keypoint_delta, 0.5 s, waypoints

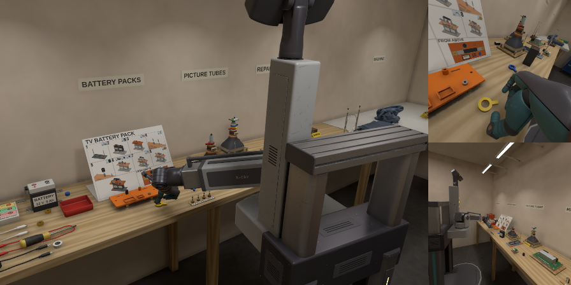R -212 762 1273, -32 93 20, 53 0 85, 25, tips 16 18 106, 16 79 105, 7 36 87, -8 32 78, -18 33 70. Base. Camera 1603, 1 35 94, 100 -2 0

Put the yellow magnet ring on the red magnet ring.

R476544518498499494502500502t500500500i500500500m500500499r500500500l500500500 B500500500
